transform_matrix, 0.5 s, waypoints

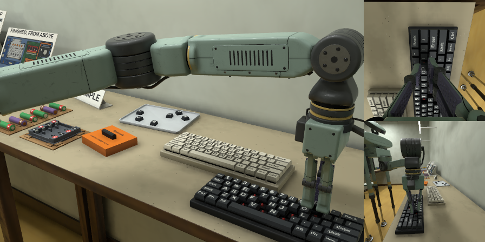R 714 -423 64, 0 0 -100, -96 -27 0, 14. Base. Camera 189 -694 436, 59 71 -39, 77 -64 -1
matrix: 0.266 -0.964 0.000 0.714 -0.964 -0.266 0.000 -0.423 0.000 0.000 -1.000 0.064; gripper: 0.014
base: 0.000 0.000 0.000

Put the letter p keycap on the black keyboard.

matrix: 0.266 -0.964 0.002 0.714 -0.964 -0.266 -0.002 -0.423 0.002 -0.001 -1.000 0.054; gripper: 0.009
